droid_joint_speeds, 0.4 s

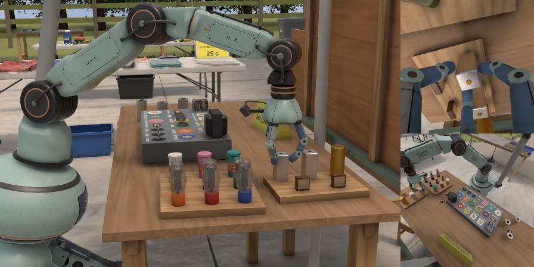R joints 28 40 57 5 73 -75, 548 -285 81, -1 0 -100, 70 72 -1, 38, tips 0 -28 146, 23 13 146, -24 14 146. Torso joints 148. Base. Camera 188 -1429 459, 13 96 -26, 99 -14 -2

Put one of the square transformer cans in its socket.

[0.00, 0.00, 0.00, 0.00, 0.00, 0.00, 0.87, 0.000, 0.028, -0.010, -0.035, -0.021, -0.014, 0.034, -0.020, -0.014, 0.000, 0.000, 0.000, 0.000]
